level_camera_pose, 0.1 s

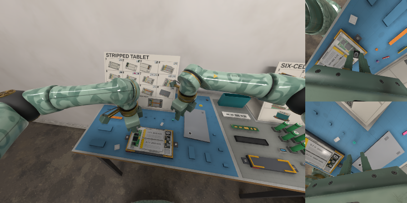R 130 394 298, 0 100 1, 74 0 68, 26. L -85 402 238, 0 100 0, -36 0 93, 17. Base. Head 0 45. Camera 1290, 0 71 71, 100 0 0
R533599324500600501574500568026 L479600309500600500464500593017 B500500500 E500500

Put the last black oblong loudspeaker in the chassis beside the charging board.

R537598329500600500550500587026 L490599303500600499476501597011 E499500
